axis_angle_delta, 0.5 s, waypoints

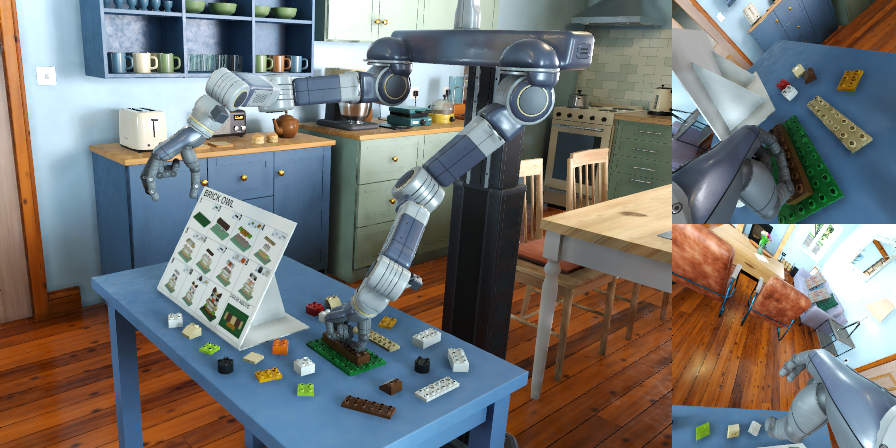R 711 -167 342, 0 0 -100, 92 -38 0, 60, tips 15 10 124, 24 84 125, 6 84 125, -10 40 67, -21 39 60. L 457 106 23, 1 -2 -100, 5 100 -2, 0, tips 19 -40 104, 21 -51 104, 6 -44 64, -10 -41 57, -21 -41 52. Base. Camera 1238 975 641, -62 -73 -28, -77 64 3

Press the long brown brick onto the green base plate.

right position: 0.0 0.0 -0.1; rotation: -0.74 0.65 -0.15 0.1; gripper: 6.0; thumb: 0.0 0.0 0.0; index: 0.0 0.1 0.0; middle: 0.0 0.0 0.0; little: 0.0 0.0 0.0
left position: -0.2 0.3 0.4; rotation: 0.76 0.28 0.59 0.8; gripper: 0.0; thumb: -0.1 -0.5 -0.1; index: 0.0 0.2 0.0; middle: 0.0 -0.1 -0.2; ring: 0.0 -0.1 -0.1; little: 0.0 -0.1 -0.1
base: 0.0 0.0 0.0
